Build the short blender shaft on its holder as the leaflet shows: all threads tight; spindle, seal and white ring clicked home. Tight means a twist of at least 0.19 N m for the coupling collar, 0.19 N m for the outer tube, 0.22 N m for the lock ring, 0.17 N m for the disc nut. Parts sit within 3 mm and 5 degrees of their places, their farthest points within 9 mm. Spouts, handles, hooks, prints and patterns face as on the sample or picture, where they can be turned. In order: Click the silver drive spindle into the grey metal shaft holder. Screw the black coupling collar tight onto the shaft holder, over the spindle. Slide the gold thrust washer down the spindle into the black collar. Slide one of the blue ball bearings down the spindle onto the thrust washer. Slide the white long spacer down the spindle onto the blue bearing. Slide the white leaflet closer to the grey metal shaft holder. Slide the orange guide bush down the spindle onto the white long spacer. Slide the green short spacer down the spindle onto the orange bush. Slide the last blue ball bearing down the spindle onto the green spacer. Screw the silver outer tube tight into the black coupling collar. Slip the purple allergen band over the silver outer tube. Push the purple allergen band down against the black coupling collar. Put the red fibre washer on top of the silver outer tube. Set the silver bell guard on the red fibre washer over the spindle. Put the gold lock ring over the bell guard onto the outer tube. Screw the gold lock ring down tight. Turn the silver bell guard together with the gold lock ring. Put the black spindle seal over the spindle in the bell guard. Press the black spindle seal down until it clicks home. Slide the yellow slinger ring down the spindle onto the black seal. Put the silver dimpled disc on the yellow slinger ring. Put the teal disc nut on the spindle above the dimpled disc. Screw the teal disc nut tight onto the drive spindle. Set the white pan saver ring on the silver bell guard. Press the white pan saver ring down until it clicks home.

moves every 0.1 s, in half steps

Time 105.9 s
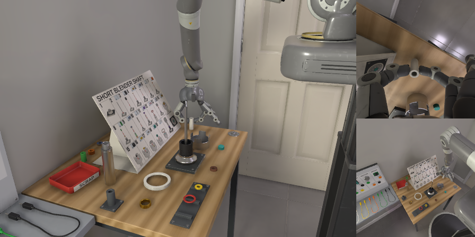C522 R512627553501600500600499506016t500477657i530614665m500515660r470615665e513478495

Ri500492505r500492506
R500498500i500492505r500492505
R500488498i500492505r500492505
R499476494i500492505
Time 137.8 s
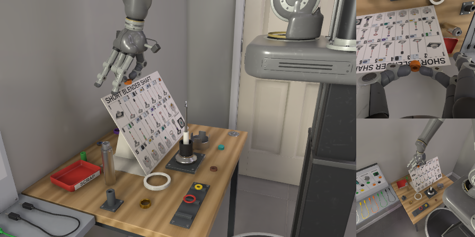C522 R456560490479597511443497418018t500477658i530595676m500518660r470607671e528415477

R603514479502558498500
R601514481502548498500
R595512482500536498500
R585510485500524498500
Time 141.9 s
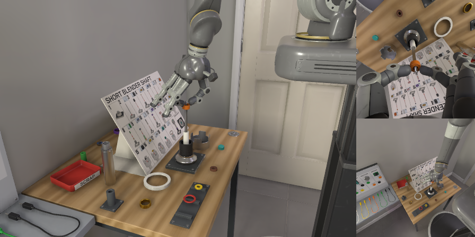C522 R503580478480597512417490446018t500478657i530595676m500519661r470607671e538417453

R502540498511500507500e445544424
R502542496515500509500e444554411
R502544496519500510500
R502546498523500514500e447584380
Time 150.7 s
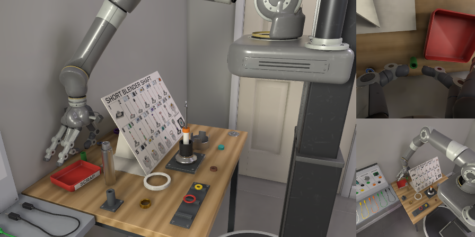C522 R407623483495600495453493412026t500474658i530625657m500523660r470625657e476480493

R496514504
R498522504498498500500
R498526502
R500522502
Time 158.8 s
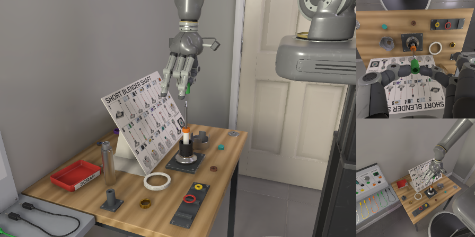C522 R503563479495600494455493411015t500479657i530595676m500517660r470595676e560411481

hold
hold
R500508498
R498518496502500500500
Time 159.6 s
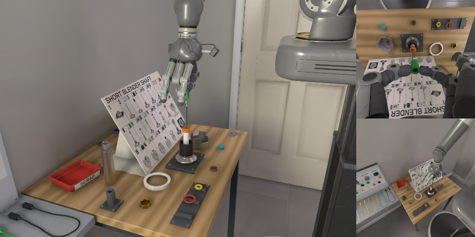C522 R503568478495600495455493411015t500479657i530595676m500517660r470595676e556413482

hold
hold
R500508500500500498500
R500518500
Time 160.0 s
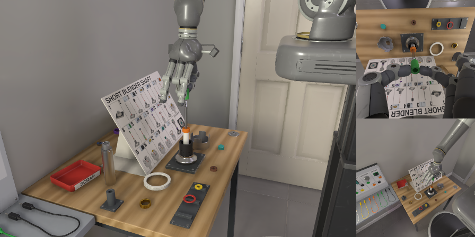C522 R503569478496600495455494411015t500479657i530595676m500517660r470595676e555414482

R498526500
R500530500
R500526500500498500500
R500520498
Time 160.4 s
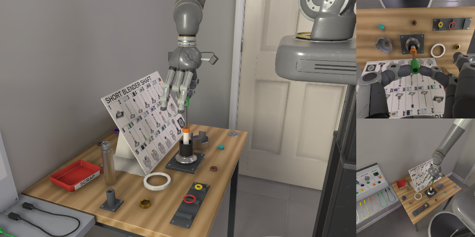C522 R503575478496600495455494411015t500479657i530595676m500517660r470595676e549417484

R500528500
R502542500
R500554500
R500560500
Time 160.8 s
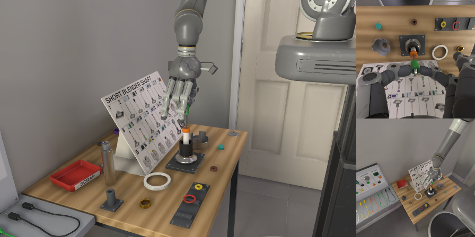C522 R503583478496600495455494411015t500479657i530595676m500517660r470595676e542423485

R502554500
R502544500
R500528500
R500516500
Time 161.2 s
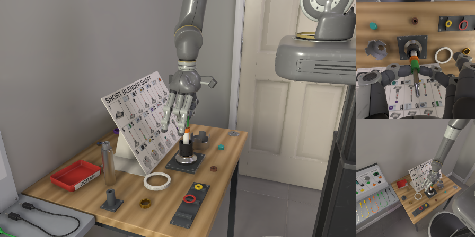C522 R502593478496600495455494411015t500479657i530595676m500517660r470595676e533430485

hold
hold
hold
Rt500502499m500496498
Rt500500499m500499500
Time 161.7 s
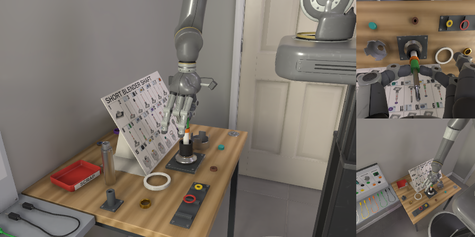C522 R503594478496600495455494411015t500479657i530595676m500517660r470595676e532430485

Rt500498500m500501500
Rt500497500m500503500
Rt500496500m500504500
hold
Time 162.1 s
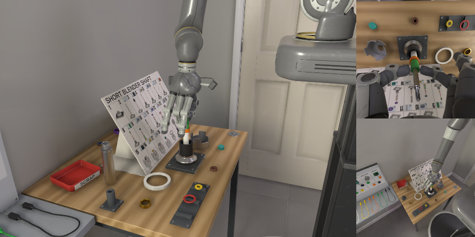C522 R503594478496600495455494411022t500475657i530595676m500520660r470595676e532430485

Rt500498500i500508496m500503500r500509496
Ri500519490m500502500r500517491
Rt500500501i500520488m500502500r500519489
Ri500516489r500515490
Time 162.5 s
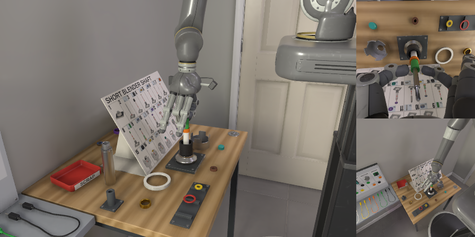C522 R503594478496600495455494411026t500474657i530614666m500523660r470611668e532430485

R500494500r500512491
R496482502i500507494r500510491
R481468510500500502500t500495500m500505500r500508493
R456458522504500504500
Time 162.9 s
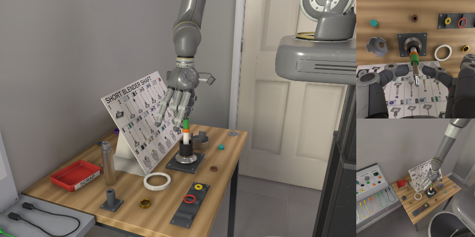C522 R500589480495600495455494411030t500473658i530614666m500526660r470623658e536428486

R433452532506496505500t500496500m500504500
R421448533507490507500
R419444535507486509500
R419442537507484509500
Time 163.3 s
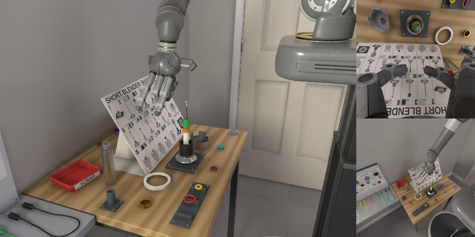C522 R482577487489599500463496407035t500470658i530615666m500528660r470624657e540424486

R419444537507484509500
R417448541507484507500
R419452543505488506500
R425456541503494506500
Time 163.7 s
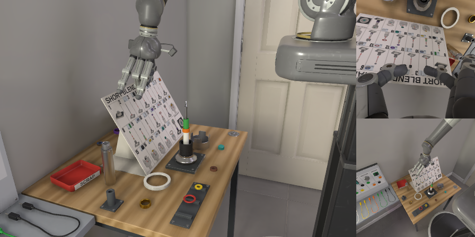C522 R464566496484599503473498404035t500470658i530615666m500528660r470624657e542425490

R440464531500496504500
R462474519
R479484510
hold
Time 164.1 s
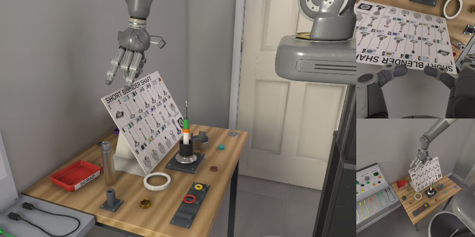C522 R456561500483599502474498403035t500470658i530615666m500528660r470624657e541427492

hold
R500500500
hold
B504500500
B517500500
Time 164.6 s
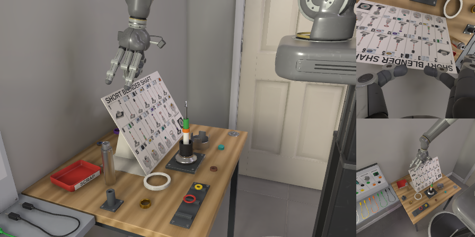C522 R456560500483598502474498403035t500470658i530615666m500528660r470624657e541427492

B532500500
B544500500
B547500500
B541500500
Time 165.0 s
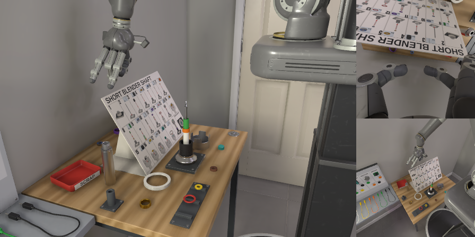C522 R439561507483599502474498403035t500470658i530615666m500528660r470624657e525427498

B528500500
B512500500
hold
hold
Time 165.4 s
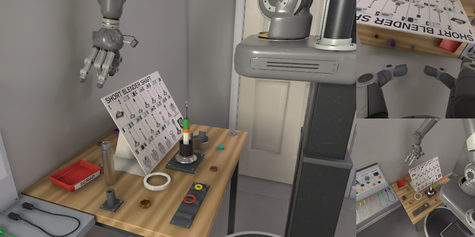C522 R432561509483599502474498403035t500470658i530615666m500528660r470624657e518427501

hold
hold
hold
hold
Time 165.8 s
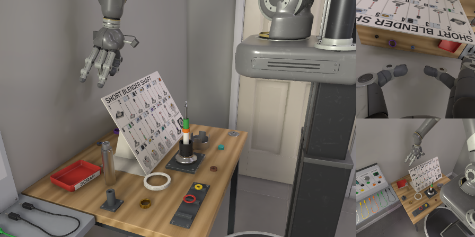C522 R433561509483599502474498403035t500470658i530615666m500528660r470624657e518427501

R490506503
R477514510
R461526515
R448532521
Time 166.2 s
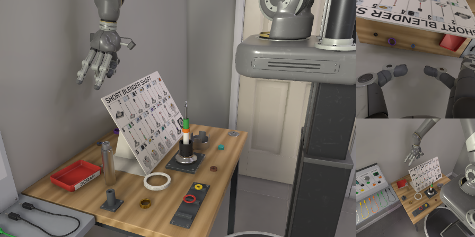C522 R428564511483599502474498403035t500470658i530615666m500528660r470624657e514431503

R444538523
R444542523
R455554518
R469566513
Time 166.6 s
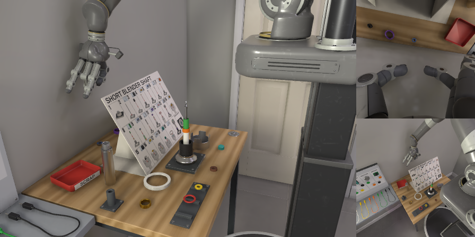C522 R416574516484599502474498403035t500470658i530615666m500528660r470624657e504443506

R484576505
R496580502
R502582502
R502582500
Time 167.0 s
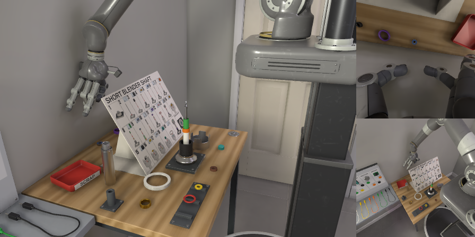C522 R414591516483599502474498403035t500470658i530615666m500528660r470624657e497455508

R502582500
R500582500
R500582498
R500580500
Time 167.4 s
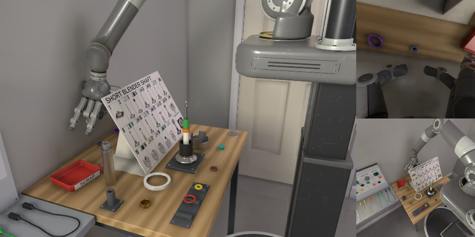C522 R414610516483599502474498403035t500470658i530615666m500528660r470624657e492468508

R502578500
R502574500
R500556500
R500536500
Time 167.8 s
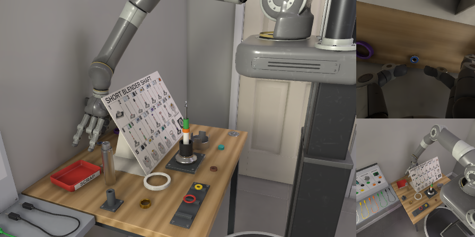C522 R414626516483599502474498403035t500470658i530615666m500528660r470624657e488481508

R500516500
hold
hold
hold
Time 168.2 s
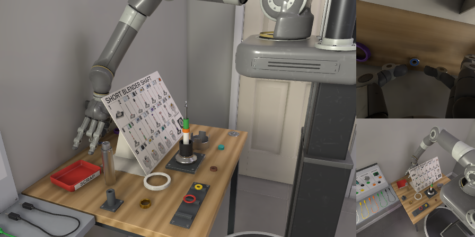C522 R414628516483599502474498403035t500470658i530615666m500528660r470624657e488483508

R500506500
R500512500502500502500
R500522500
R500526498
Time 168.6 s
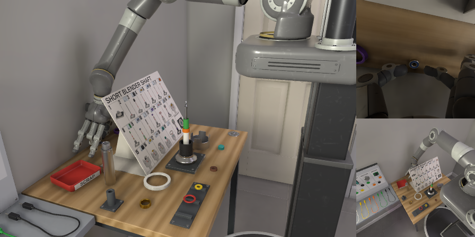C522 R414631516482598503474499403035t500470658i530615666m500528660r470624657e487485507

R500522500
R498512502
Ri500507494
Ri500507494
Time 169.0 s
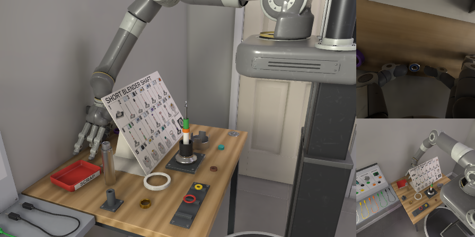C522 R414633516482598503474498403035t500470658i530617664m500528660r470624657e487488508

Ri500508493
Rt500506500i500508493m500495500
Rt500505500i500506495
Rm500495500
